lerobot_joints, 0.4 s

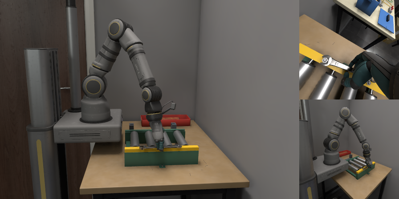R joints 0 21 -37 133 19 19 55, 344 -194 78, 26 40 -88, -16 -88 -45, 9, tips 14 24 91, 15 54 91, 5 37 62. Torso joints 579. Base. Camera 204 -1097 465, 9 97 -21, 100 -9 1
{"j1.pos": 0.1, "j2.pos": 20.8, "j3.pos": -36.8, "j4.pos": 132.9, "j5.pos": 19.2, "j6.pos": 18.7, "j7.pos": 54.6, "grip.pos": 11, "thumb_x.pos": 14.5, "thumb_y.pos": 23.8, "thumb_z.pos": 90.6, "index_x.pos": 14.5, "index_y.pos": 54.2, "index_z.pos": 90.7, "middle_x.pos": 4.8, "middle_y.pos": 37.0, "middle_z.pos": 61.8, "t1.pos": 579.2, "forward.pos": 0.0, "left.pos": 0.0, "turn_left.pos": 0.0}

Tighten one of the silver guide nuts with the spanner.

{"j1.pos": 18.2, "j2.pos": 20.4, "j3.pos": -22.4, "j4.pos": 130.6, "j5.pos": 21.5, "j6.pos": 17.0, "j7.pos": 26.4, "grip.pos": 6, "thumb_x.pos": 14.5, "thumb_y.pos": 21.8, "thumb_z.pos": 90.6, "index_x.pos": 15.9, "index_y.pos": 41.2, "index_z.pos": 85.2, "middle_x.pos": 4.8, "middle_y.pos": 37.1, "middle_z.pos": 62.0, "t1.pos": 579.3, "forward.pos": 0.0, "left.pos": 0.0, "turn_left.pos": 0.0}
